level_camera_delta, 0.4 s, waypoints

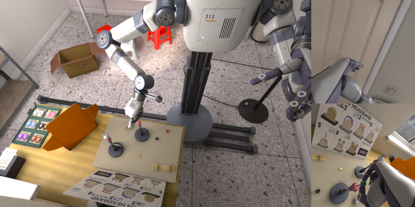R -138 824 436, 0 100 0, -64 0 -77, 4, tips 18 33 106, 19 59 107, 7 45 65, -10 41 58, -22 41 53. L 258 355 245, -81 46 -37, -28 25 93, 96, tips 15 12 123, 21 -106 124, 4 -106 125, -13 -107 122, -28 -104 102. Base. Camera 1032, -4 84 54, 100 5 0

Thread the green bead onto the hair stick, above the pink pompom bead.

R501507501500500500497t500503499i501496498m500500500r500500500l500500500 L500500500m500500500 B500500500
